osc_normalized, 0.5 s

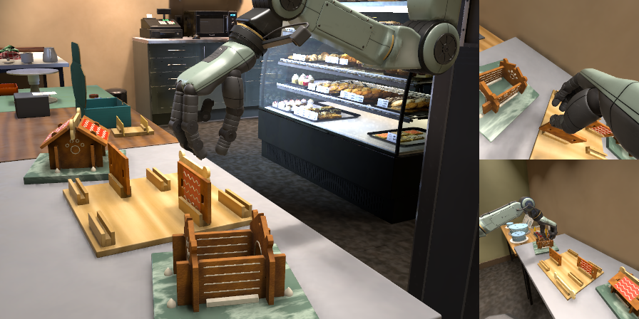R 564 -11 167, 2 1 -100, 99 -12 1, 18, tips 19 37 149, 31 74 150, 8 74 150, -13 49 80. Camera 898 668 371, -47 -83 -29, -87 49 1

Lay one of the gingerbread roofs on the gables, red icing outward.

[-0.029, -0.445, -0.202, -0.015, 0.032, 0.138, 0.69, 0.000, 0.000, 0.000, 0.000, 0.000, 0.000, 0.000, 0.000, 0.000, 0.000, 0.000, 0.000]
